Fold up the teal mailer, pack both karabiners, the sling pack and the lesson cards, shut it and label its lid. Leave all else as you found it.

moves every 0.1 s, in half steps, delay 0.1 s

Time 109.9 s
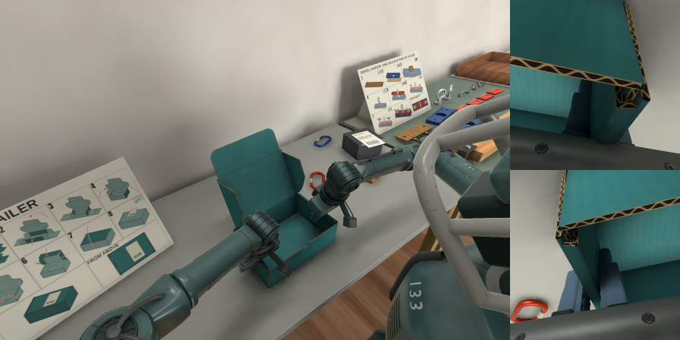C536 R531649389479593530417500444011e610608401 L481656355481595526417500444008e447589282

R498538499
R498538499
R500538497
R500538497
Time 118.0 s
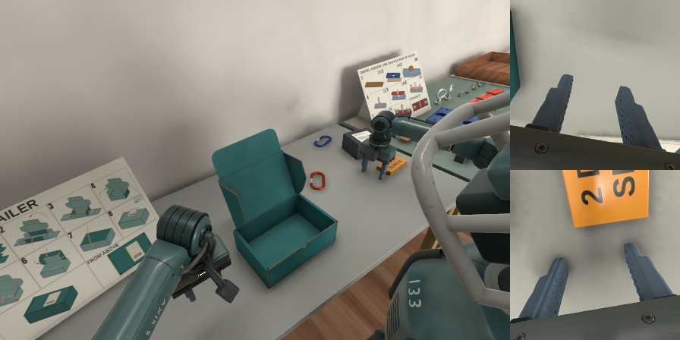C536 R596657445500600500564500423053e648607392 L460623321490598515417500445044e445584242

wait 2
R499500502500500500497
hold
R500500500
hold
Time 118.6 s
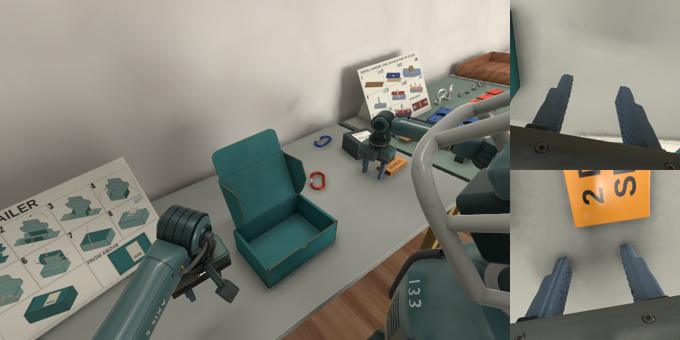C536 R596657446500600500564500423050e648607392 L460623321490598515417500445044e445584242

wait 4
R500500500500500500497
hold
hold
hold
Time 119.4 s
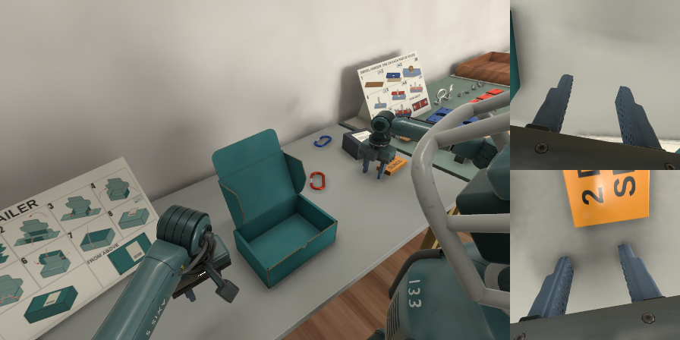C536 R596657446500600500564500423047e648607392 L460623321490598515417500445044e445584242

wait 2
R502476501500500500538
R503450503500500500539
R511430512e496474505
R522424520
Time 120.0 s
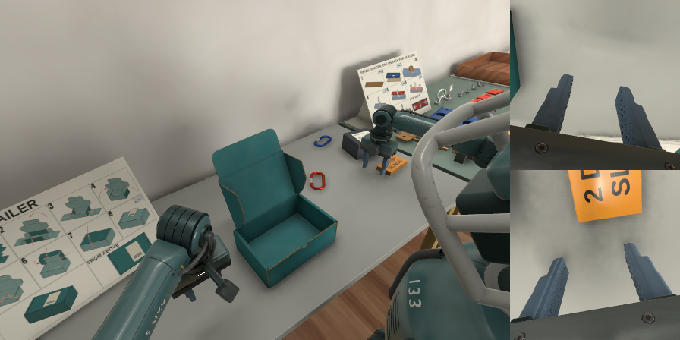C536 R596650446500600500564500423062e648606392 L460623320490598515417500445044e445584242

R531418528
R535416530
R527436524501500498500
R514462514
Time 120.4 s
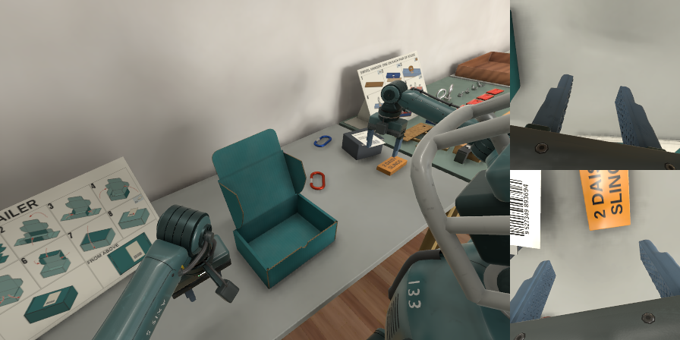C536 R603632452500600500564500423086e645599394 L460623321490598515417500445044e445585243

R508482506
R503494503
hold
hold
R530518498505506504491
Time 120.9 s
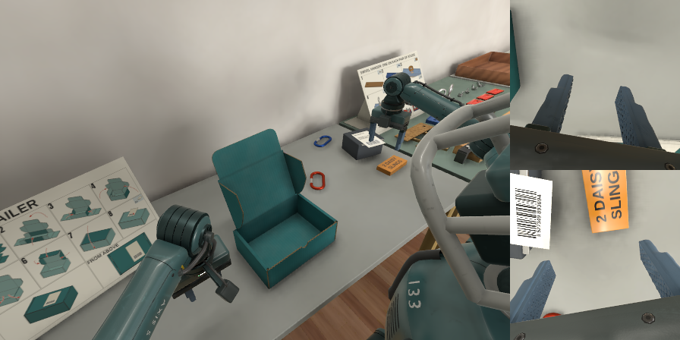C536 R604630453500600500564500423086e644598394 L460623321490598515417500445044e445585243

R557536497509514508500
R561552500509514508500
R545564505508510506500
R525574507
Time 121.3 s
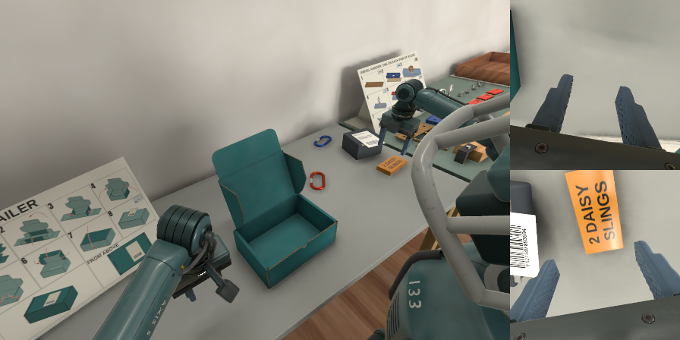C536 R614638453496600506558507419077e656601388 L460623320490598515417500445044e445585243

R514578508
R505568504
R502552501
R500532500
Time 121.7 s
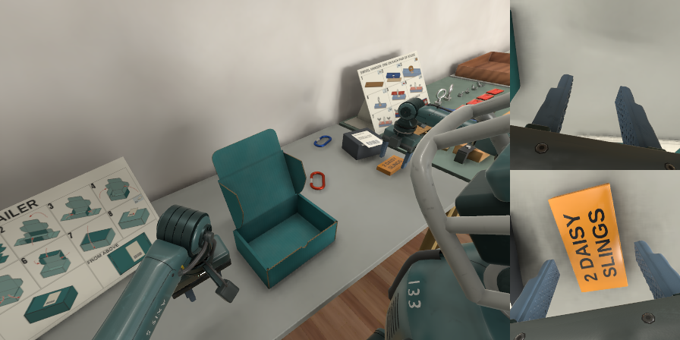C536 R617653454496600507557508418077e658605386 L460623321490598515417500445044e445585242

R500518500
hold
hold
R500500500500500500475
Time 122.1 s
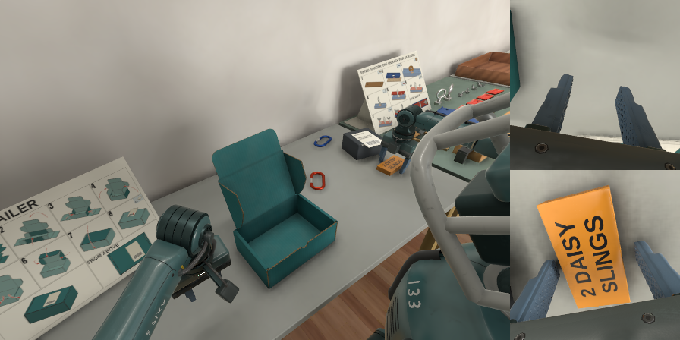C536 R617656454496600507557508418077e658605386 L460623320490598515417500445044e445585242

hold
hold
hold
hold
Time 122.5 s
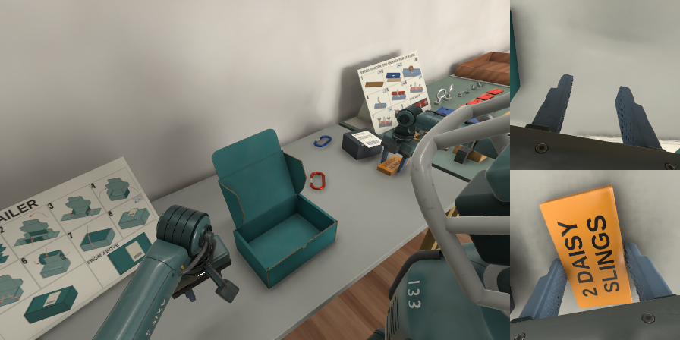C536 R617656454496600507557508418056e658605386 L460623321490598515417500445044e445585243

hold
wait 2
R498470499
R494442495500502500500
R476438478500512500500e502482501
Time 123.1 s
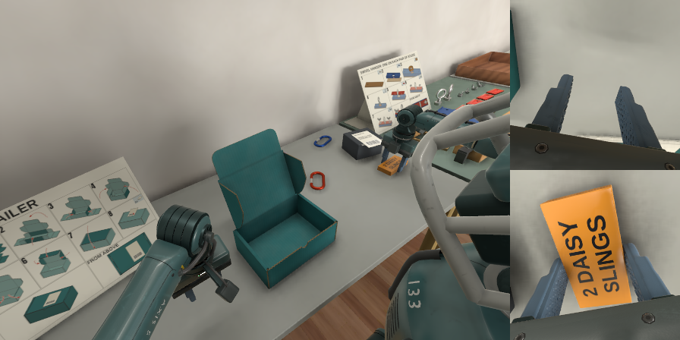C536 R617654454496600507557508418056e658605386 L460623321490598515417500445044e445585243

R457454461498522499500e499486502
R441468445497530500500e499492502
R430476436497534500500e493496505
R426478433497536500500e488498508
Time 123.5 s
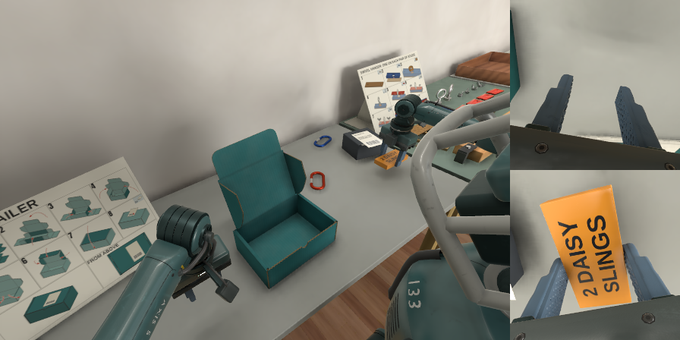C536 R606643445497600507541508409056e657602387 L460623321490598515417500445044e445585243

R426480433496536499500e482498513
R425480430494536501500
R425480430497536500500
R426478433497538500500
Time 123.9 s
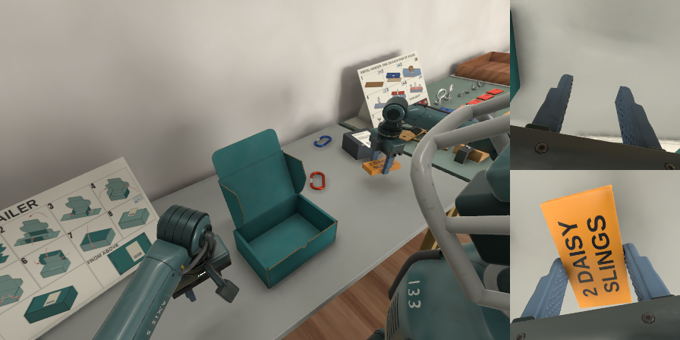C536 R591639430499600505516505401056e652601390 L460624321490598515417500445044e445585243

R426478433497538500500
R426478433497536500500
R427480431496536502500e449492526
R425480430494536501500e441490522
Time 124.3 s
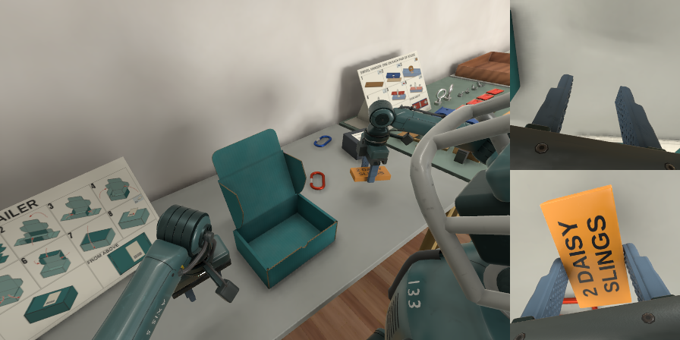C536 R576635418500600504493504400056e645601394 L460623321490598515417500445044e445585243

R427480431496536499500e437484521
R426478433497538500500e434470519
R426480433497538500500e432464515
R425484434497534500500e430462510 Le501494498
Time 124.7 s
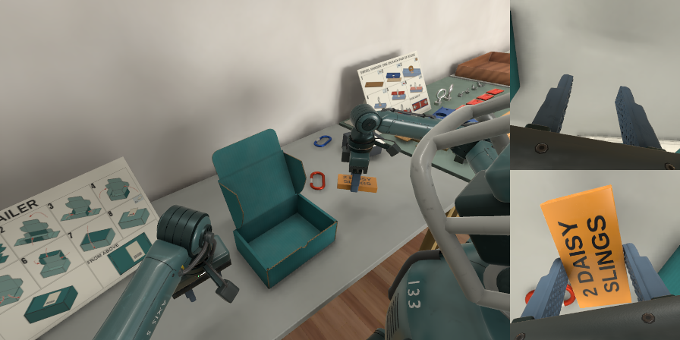C536 R560631403500600501466501406056e632597399 L460624321490598515417500445044e445585243

R422490437499530502500e427468508
R418494439500528503500e417478505
R415500442500526503500e415486501
R414500444500526503500 L500500500
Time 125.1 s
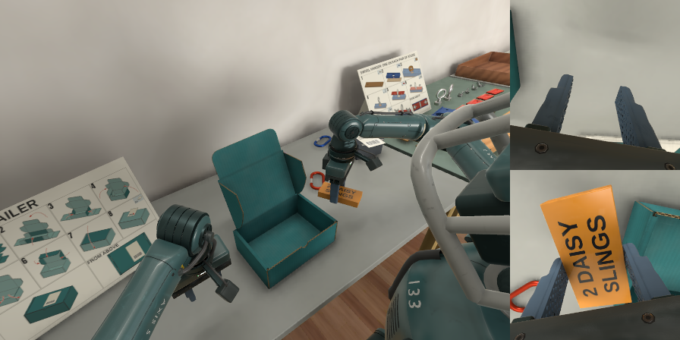C536 R543629389500600501446500416056e615591400 L460623321490598515417500445044e445584242

R415500442503526503500
R415502442503524503500
R414502444502524504500
R416502445502524504500
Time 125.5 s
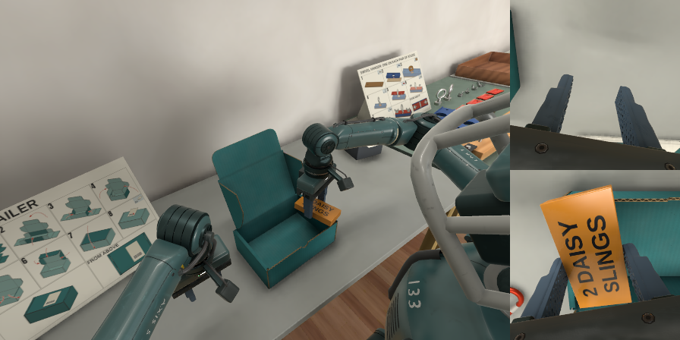C536 R525629377499600502431501428056e595588398 L460623321490598515417500445044e445584242

R417502446502524501500
R421512452502522501500e422492463
R429528466500516503500e437502467
R446550485500508503500
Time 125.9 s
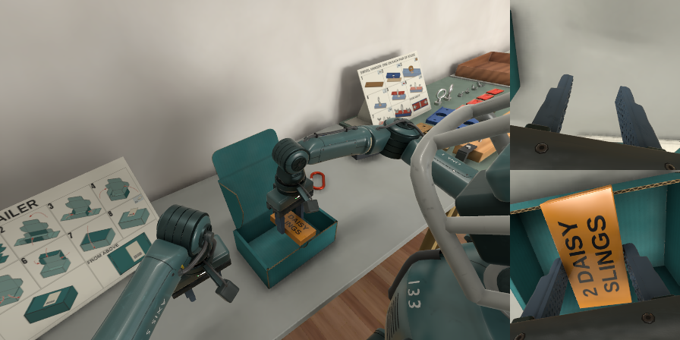C536 R505631365498600504418501442056e573587389 L460623320490598515417500445044e445584242

R464570497
R482580501
R494582501
R500568500
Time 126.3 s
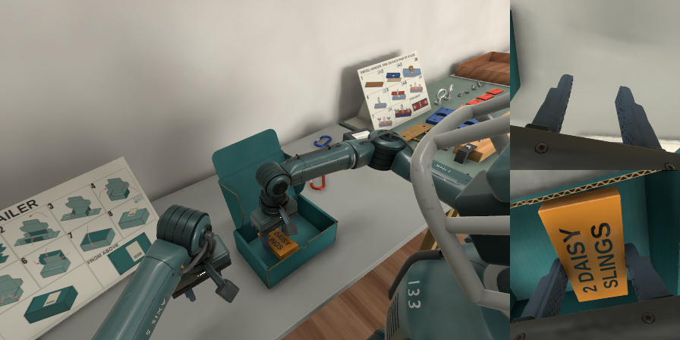C536 R498644364498600504417500444056e569593388 L460623321490598515417500445044e445584242

R502550501
R502528501
R502516501500500500517
hold
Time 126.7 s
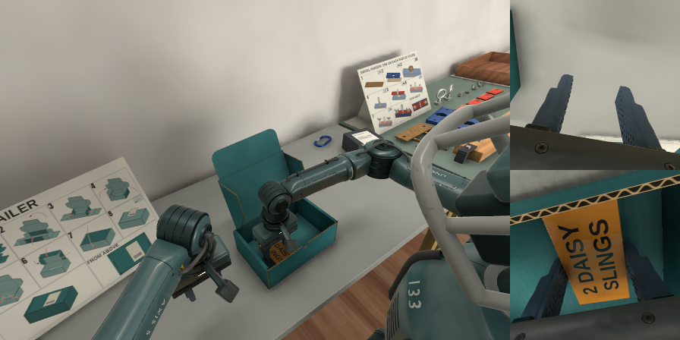C536 R499655364498600505417501444056e569599388 L460623320490598515417500445044e445584242

hold
hold
hold
hold
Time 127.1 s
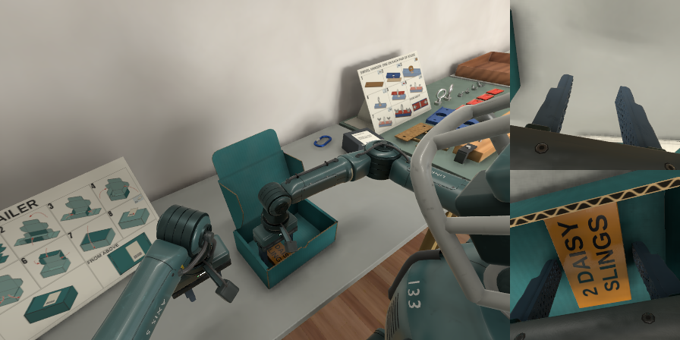C536 R499656364498600504417500444073e570600388 L460623320490598515417500445044e445584242

R501458498
R503416497
R503398497
R508404499
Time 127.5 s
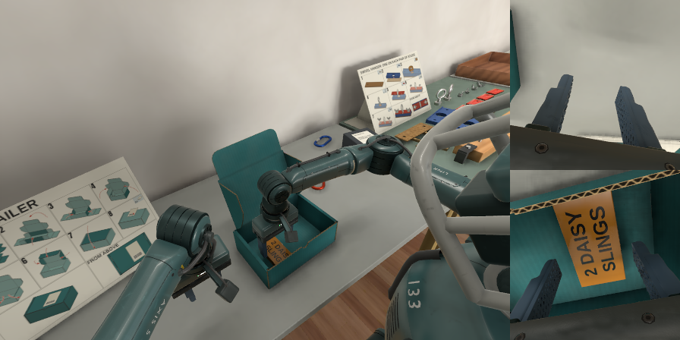C536 R499644364497600504417500444073e570596388 L460623320490598515417500445044e445584242

R529418505
R554438513
R575462525502500501500
R588480535504500501500
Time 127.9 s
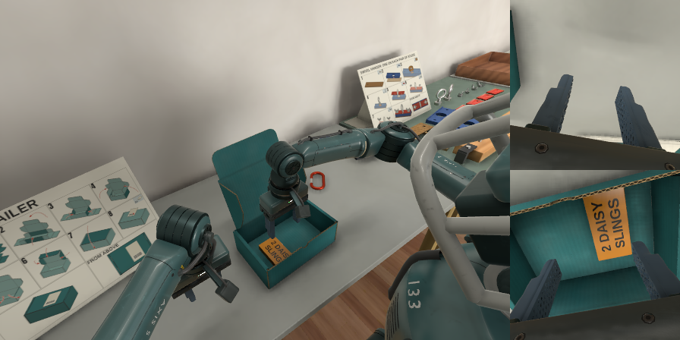C536 R509628366497600505417500444073e579587392 L460623320490598515417500445044e445584242

R593490541504502501500
R593492544503500503500e599498530
R593494544503500503500
R593494544504500501500
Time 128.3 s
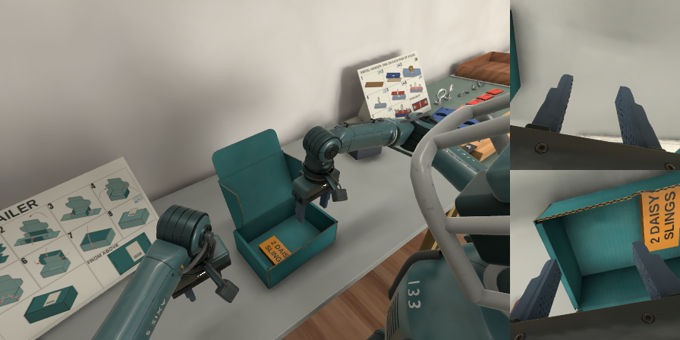C536 R529626375494600508417499444073e600587399 L460623321490598515417500445044e445584242

R593492544504500501500
R590492544504500501500
R590494544504500501500
R591494543504500501500
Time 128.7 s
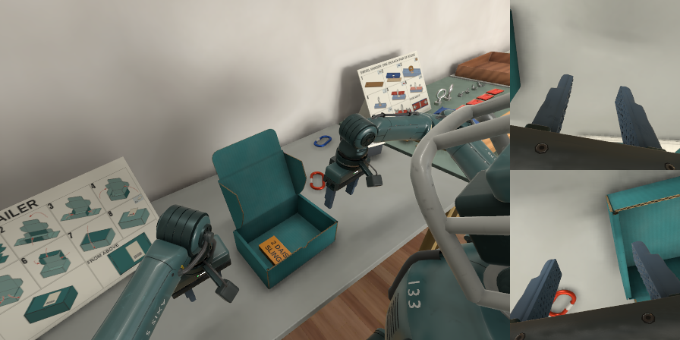C536 R549624384493599511417500444073e622590400 L460623321490598515417500445044e445584242

R593492544503500503500e610508478
R590492541503500503500
R576494536
R558496526503500500500
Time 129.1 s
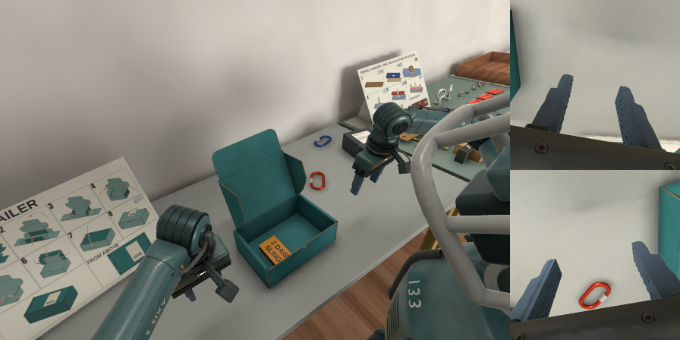C536 R568623393491599513417500444073e643592394 L460623321490598515417500445044e445584242

R532498515
R511498506
hold
hold
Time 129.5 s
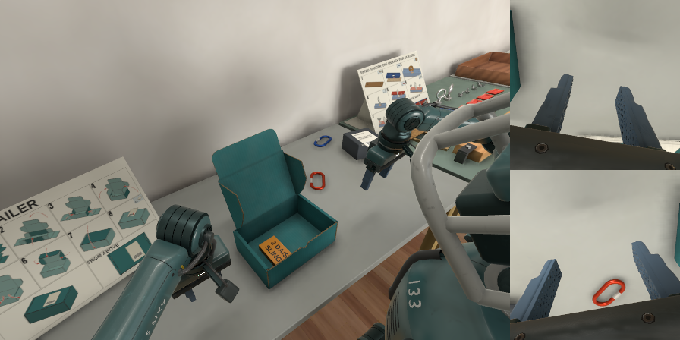C536 R572622395491599514417500444073e647593392 L460623320490598515417500445044e445584242

hold
hold
B501498502
B502492509
B504484519
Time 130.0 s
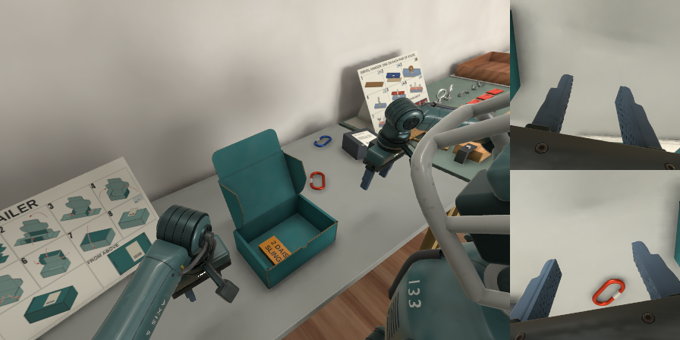C536 R571622396491599514418500443073e647593394 L460623320490598515417500444044e446584242

R502502501 B507477529
B508472534
B509469536
B509471535
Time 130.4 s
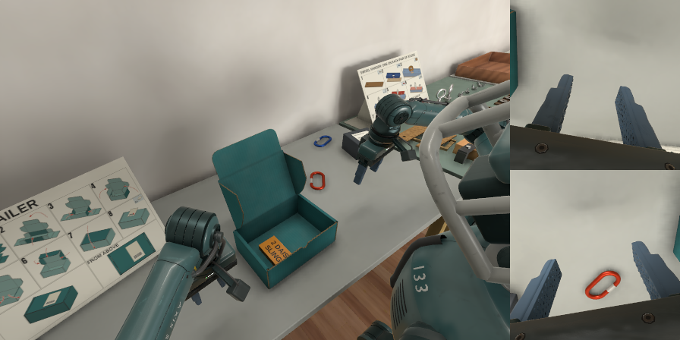C536 R568623404490599513423500436073e643593410 L464623319489598514423500437044e457584239

B508474532
B505481524
B503488514
hold
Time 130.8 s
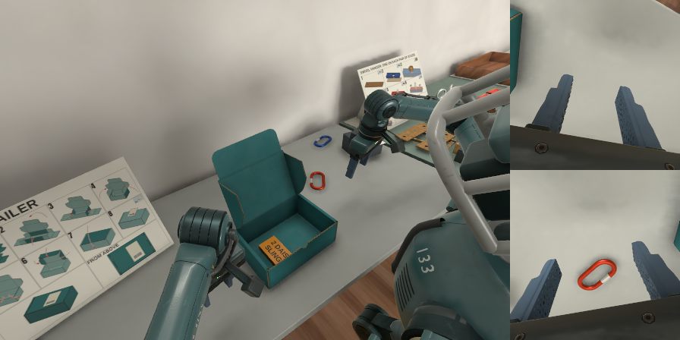C536 R564623411489599512428500430073e639593422 L467623318488598513428500431044e466584238

B500500501
B500500501
B501498503
B501496504
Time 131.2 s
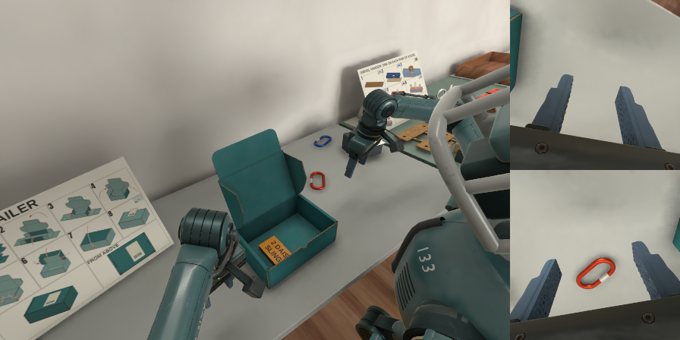C536 R564623411488599512429500430073e638593423 L467623318488598513428500431044e466584238

B501495505
B501494506
B502494507
B502493509
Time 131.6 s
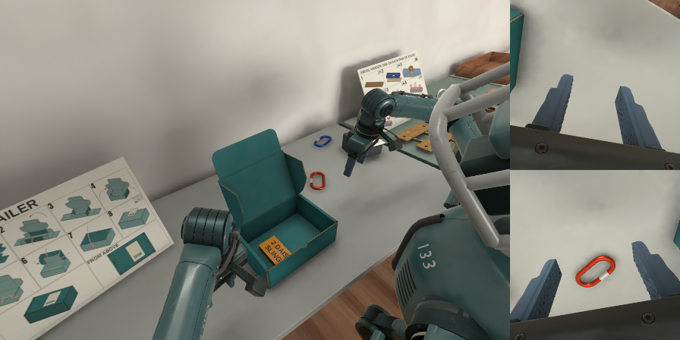C536 R563623413488599512430500429073e637593426 L468623318487598513429500429044e469584238

B502493509
B502492510
B502492510
B503491511
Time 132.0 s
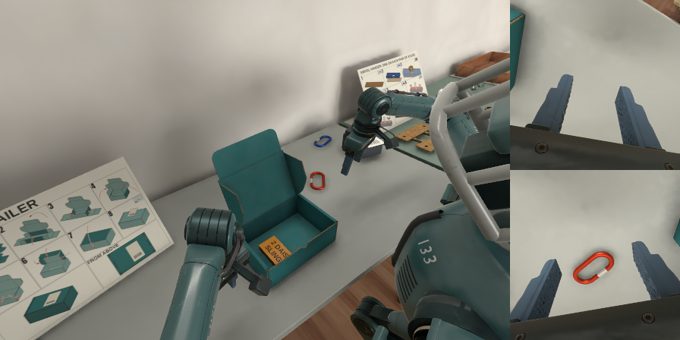C536 R561623415488599512432500427073e636593429 L469623317487598512431500428044e471584238

B503490511
B503490512
B502490512
B503490513
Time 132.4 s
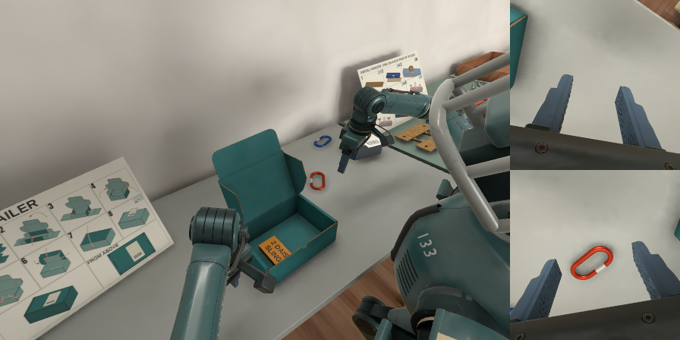C536 R559623418488599511434500425073e633593434 L471623317487598512434500425044e475584238

B503489513
B503489513
B503490512
B503490512
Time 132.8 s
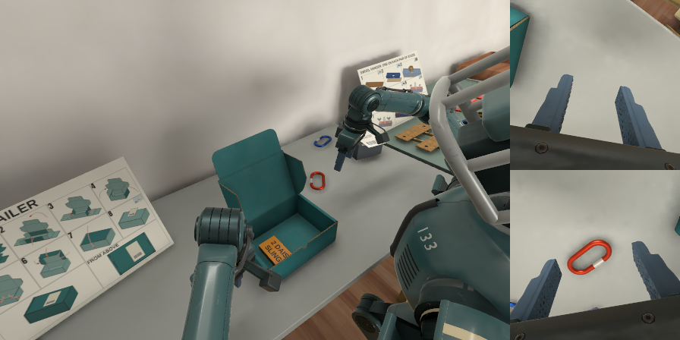C536 R557623421487599511438500422073e629593441 L472623317486598511437500423044e481584238

B503490512
B502490512
B502490512
B502491512
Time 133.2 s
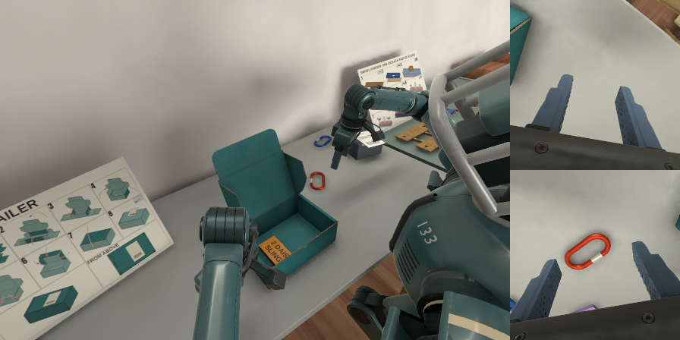C536 R554623424487599510440500420073e626593447 L474623317486598511440500420044e485584238

B503491510
B503492509
B502493509
B501493509
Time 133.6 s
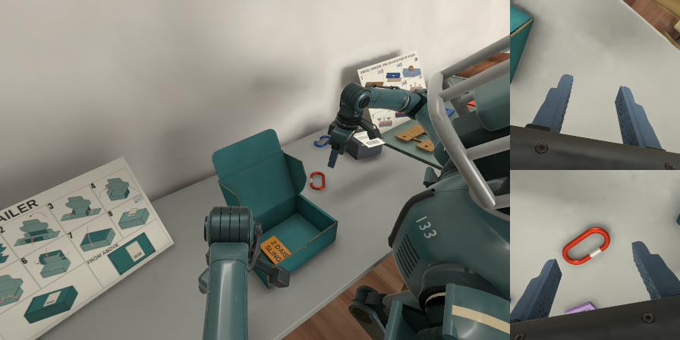C536 R552623426486599510443500418073e623593451 L475623317486598510442500419044e489584238

B501494507
B502495506
B502496505
B501496505
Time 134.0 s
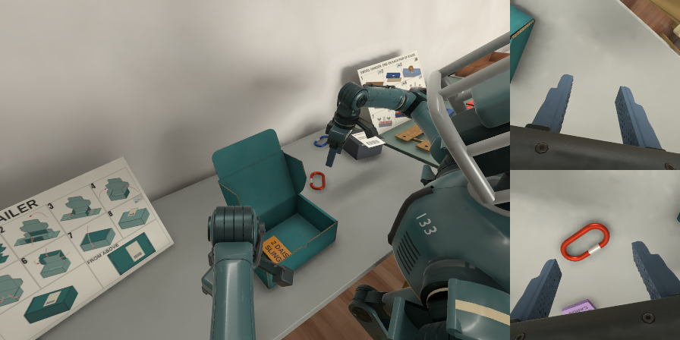C536 R551623428486599510444500417073e621593454 L476623317485598510444500417044e491584238

hold
B500498502
hold
hold
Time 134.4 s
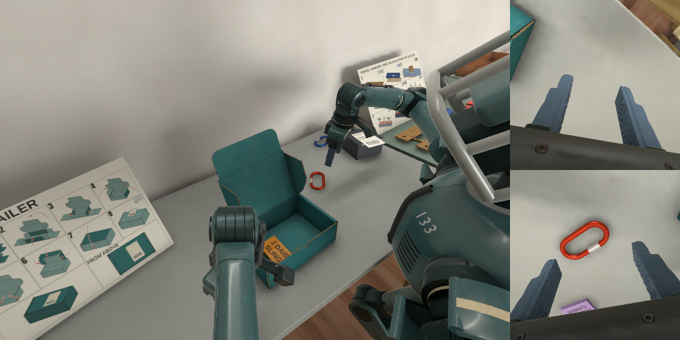C536 R550623428486599509445500416073e621593455 L476623317485598510444500417044e492584238

hold
hold
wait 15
R471506530496526502512
R441510559495552503500
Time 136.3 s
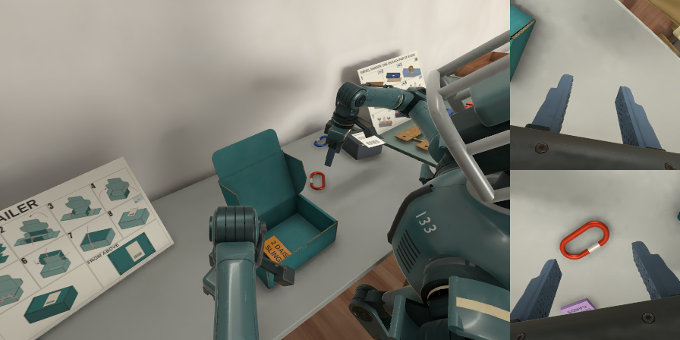C536 R550623429486599510444500417073e620593455 L476623317485598510444500417044e492584239

R427514574492562502500
R428514573492562502500
R428514573493564504500
R428514573495562503500
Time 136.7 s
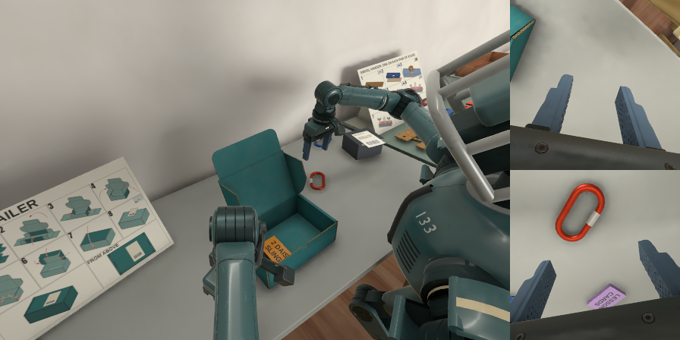C536 R535625444489599509413495450085e609594455 L476623317485598510444500417044e492584239

R427512574495564503500e441494491
R428512573495562503500e439492488
R428512573496562505500e430492484
R429514571493562504500
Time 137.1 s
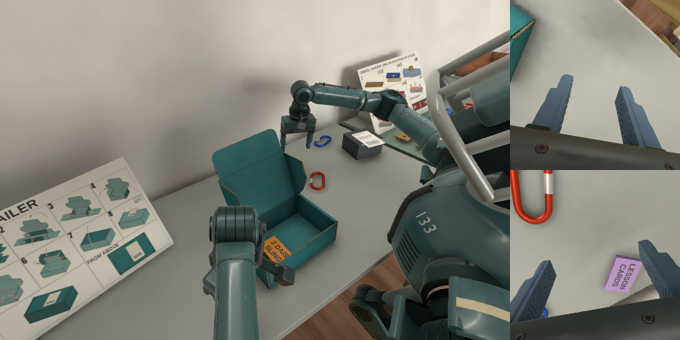C536 R522628458492599509401493489085e599593453 L476623317485598510444500417044e492584239

R437510564495554503500
R450508550497544504500
R471504530499526503500
hold
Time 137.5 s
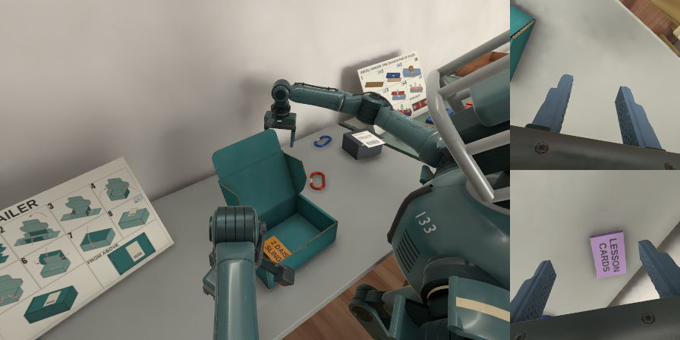C536 R509630471493600507405491529085e583593448 L476623317485598510444500417044e492584239

hold
hold
hold
R498500501
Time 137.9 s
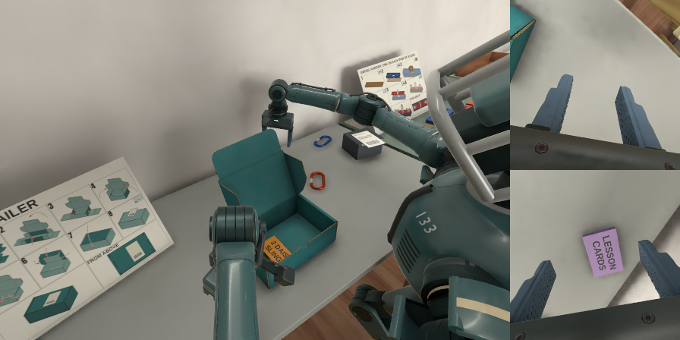C536 R508630472493599507406491532085e582592447 L476623317485598510444500417044e492584239

R497500499
hold
hold
hold
R500528525500500496500
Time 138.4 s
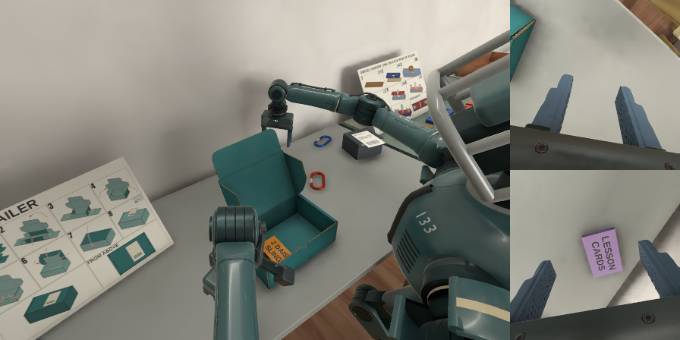C536 R508630472493599507406491532085e582592447 L476623317485598510444500417044e492584239

R503558551501500490500
R503574560502500487500
R503572555500500488500
R502570542501498493500
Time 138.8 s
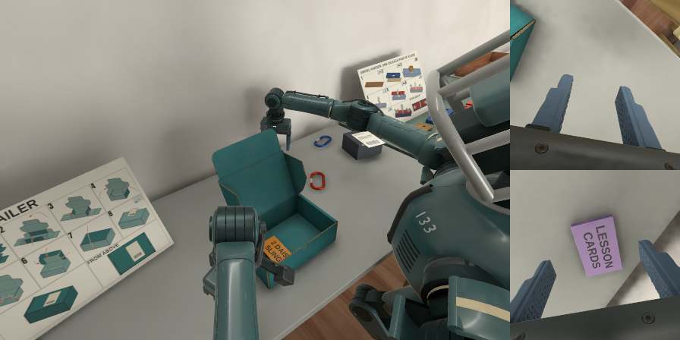C536 R508642482500600508405497532085e576596445 L476623317485598510444500417044e492584239

R501566527502498495500
R500554513
R500542504
R500524500
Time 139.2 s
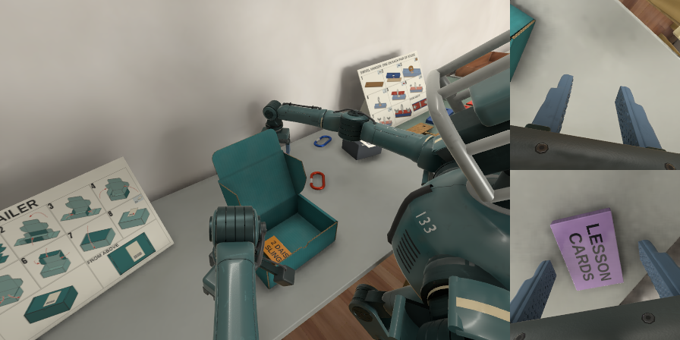C536 R509655487503600508405500531085e568601440 L476623317485598510444500417044e492584239

R500508500
hold
R500500500500500500467
hold
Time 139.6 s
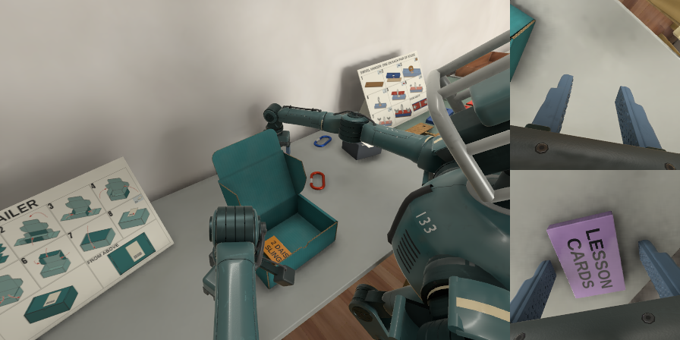C536 R509657487503600508405500531080e569603440 L476623317485598510444500417044e492584239

hold
hold
hold
hold
